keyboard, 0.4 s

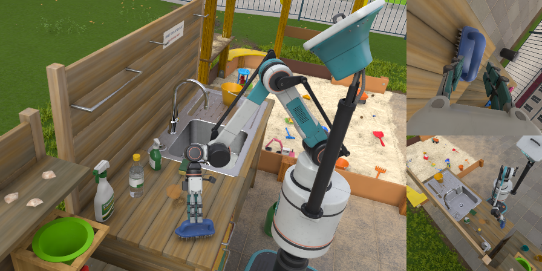R 65 1051 1080, 10 82 -56, 15 -57 -81, 55. Camera 1945, 5 53 85, 100 -9 0

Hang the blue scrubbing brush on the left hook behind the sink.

> d1 f11 s7
